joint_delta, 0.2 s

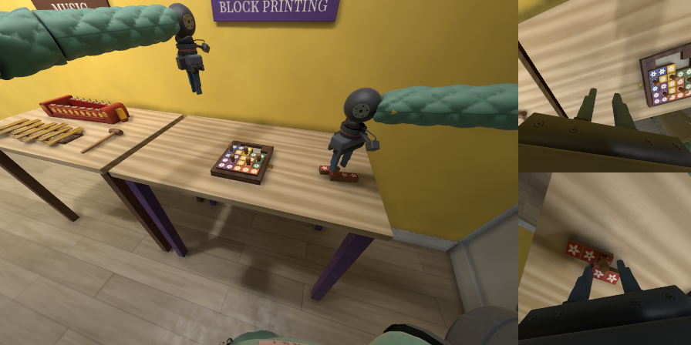R joints 126 68 -124 130 -81 81 34, 579 -340 62, 0 0 -100, -38 92 0, 44. L joints 111 30 -101 75 108 -95 -10, 916 153 232, 0 0 -100, -81 -58 0, 30. Torso joints 475. Camera 145 -12 442, 75 -9 -66, -12 -99 0

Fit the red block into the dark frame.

R461505523501481499504492
